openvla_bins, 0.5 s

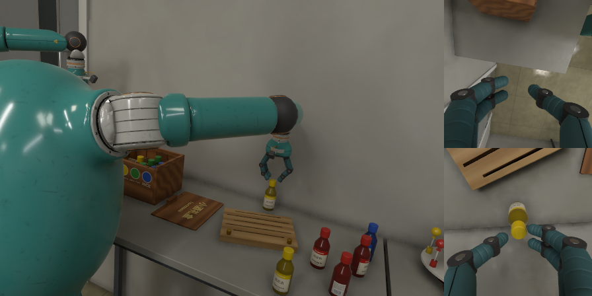R 188 102 1147, -7 90 43, -90 -24 36, 27, tips 0 -23 145, 12 22 146, -12 22 146. L -534 -146 1178, -11 95 29, -31 25 -92, 28, tips 0 23 145, 12 -22 147, -12 -22 146. Base. Camera 541, 12 -95 -29

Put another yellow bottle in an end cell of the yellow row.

126 139 132 128 128 128 24 128 137 126 128 121 126 128 120 126 128 128 128 128 128 128 57 128 128 128 128 128 128 128 128 128 128 128 128
